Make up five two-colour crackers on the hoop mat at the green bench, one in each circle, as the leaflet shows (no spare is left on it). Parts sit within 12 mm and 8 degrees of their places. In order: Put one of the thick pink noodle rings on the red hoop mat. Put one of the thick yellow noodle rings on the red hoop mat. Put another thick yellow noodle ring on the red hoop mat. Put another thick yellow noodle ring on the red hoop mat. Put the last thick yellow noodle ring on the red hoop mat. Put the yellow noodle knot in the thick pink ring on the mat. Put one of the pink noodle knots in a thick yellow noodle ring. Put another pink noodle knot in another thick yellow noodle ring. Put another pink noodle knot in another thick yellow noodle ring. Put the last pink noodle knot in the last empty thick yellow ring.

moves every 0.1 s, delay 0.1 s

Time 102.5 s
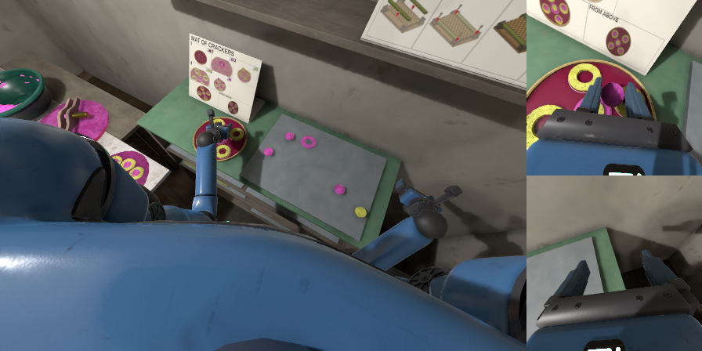C565 R638654306552559562577500436094e546650227 L449677402513557582599499486042e448650275

L495500502
hold
hold
L495502508
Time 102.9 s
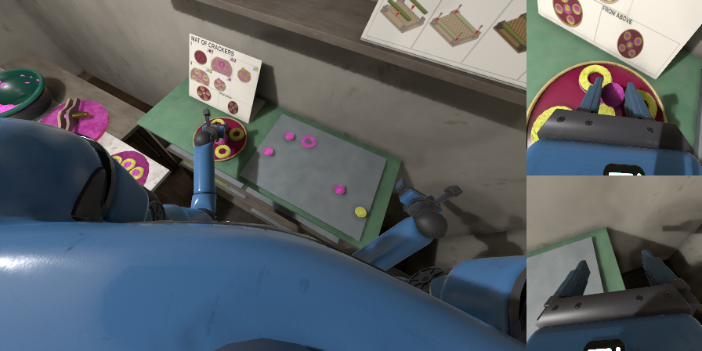C565 R637654306552559562577500436094e546650227 L447677403510557582599500488042e448650275

L488503517
L483503525
L482505527
L486507521
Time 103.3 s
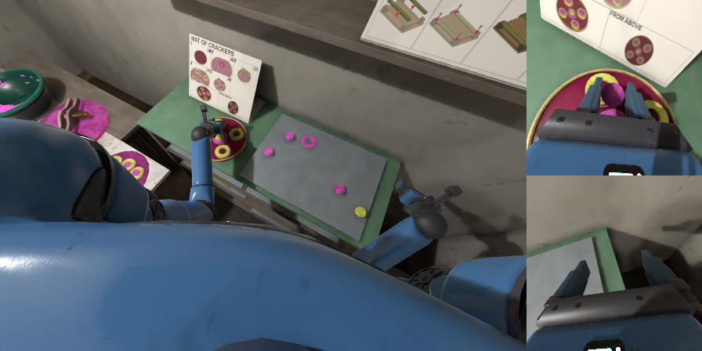C565 R637654306552559562577500436094e546650227 L440679413510557582599500488042e446647285

L491509512
L496509505
L499507501
L500506500
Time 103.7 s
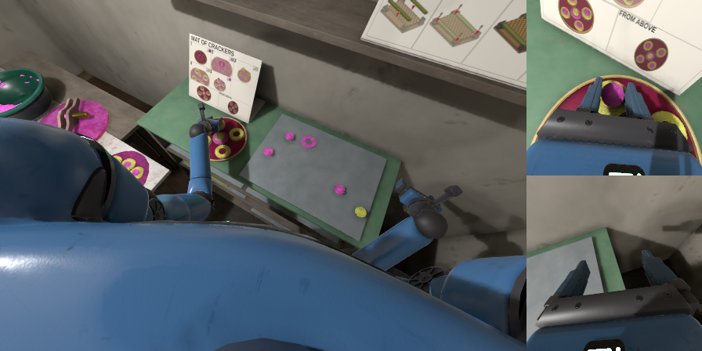C565 R637654306552559562577500436094e546650227 L438683416510557582599500488042e445646289

L500506500
L500505500
L500503500500500500511
hold
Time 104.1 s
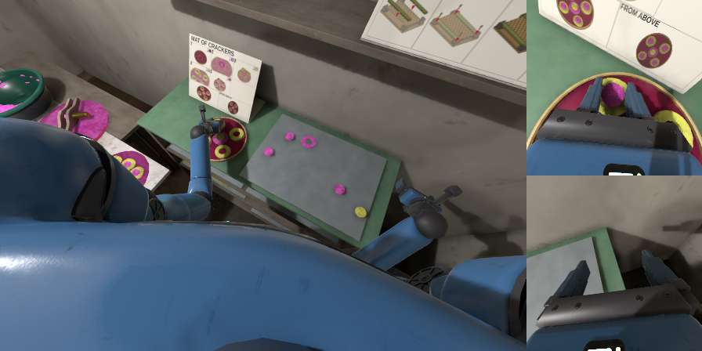C565 R637654306552559562577500436094e546650227 L438685416510557582599500488042e445646289

hold
hold
hold
hold
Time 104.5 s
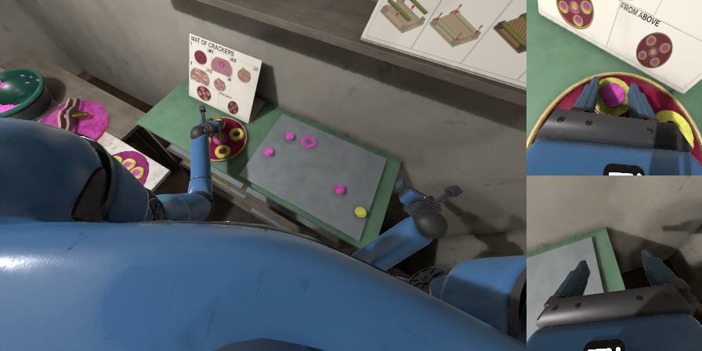C565 R637654306552559562577500436094e546650227 L438686416510557582599500488053e445646289

hold
L500500499
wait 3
L500490500
L504480499
L519476496500504500500
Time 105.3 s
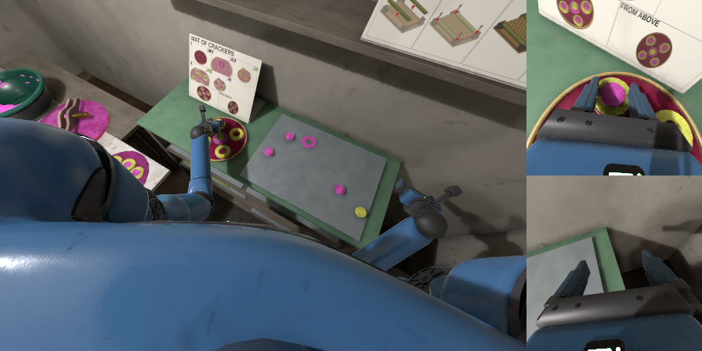C565 R638654306552559562577500436094e546650227 L438683416510556582599500488053e445646289

L536478491500508500500
L550485488500510500500
L559493486500511500500
L561498484500512499500
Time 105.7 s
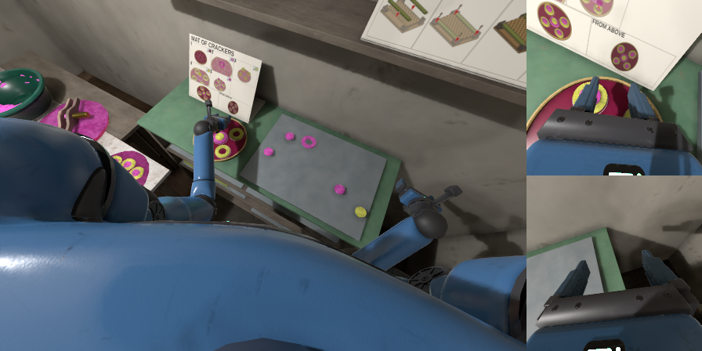C565 R638654306552559562577500436094e546650228 L456675412519557580597500476053e449648284

L561500484500512499500
L562500484500512500500
L562500485500512500500
L562500484500512499500
